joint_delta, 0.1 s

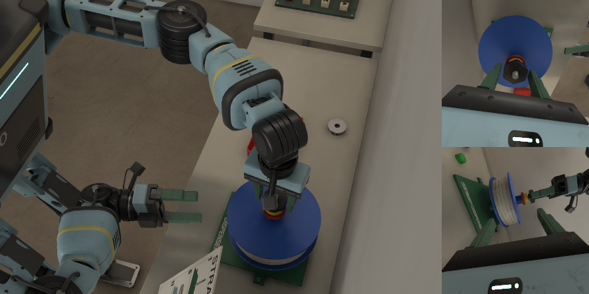R joints 85 9 -122 106 -34 -97 -156, 458 41 120, 97 26 -1, 1 -2 100, 88. L joints 107 7 -87 51 86 -90 -54, 624 75 187, 0 0 -100, -99 13 0, 57. Torso joints 457. Base. Camera 717 -393 1020, -23 54 -81, 95 32 -5

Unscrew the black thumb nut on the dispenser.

L496500509499492496224500 B500500500
